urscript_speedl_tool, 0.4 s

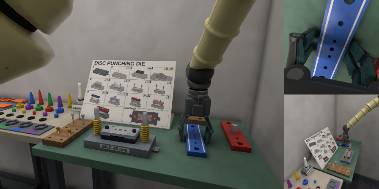R 185 298 572, 0 100 0, 98 0 -21, 75. Base. Camera 1114, 0 24 97, 100 0 0

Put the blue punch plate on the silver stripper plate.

speedl(in_tool([0.000, -0.001, -0.001, 0.00, 0.00, 0.00]), a=5)
rq_move(176)
set_base([0.000, 0.000, 0.000])
